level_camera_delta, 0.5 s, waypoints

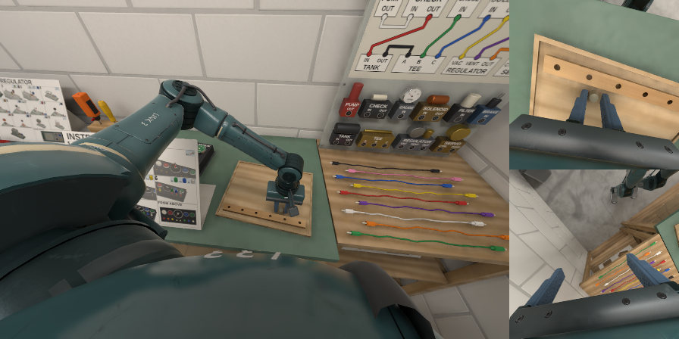R 553 132 -81, 0 100 0, -86 0 52, 110. L 92 539 314, -1 100 0, -99 -1 15, 23. Base. Head 31 47. Camera 570, 0 73 68, 100 0 0

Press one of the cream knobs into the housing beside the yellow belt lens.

R500500500 L500504500500500500477 E499500
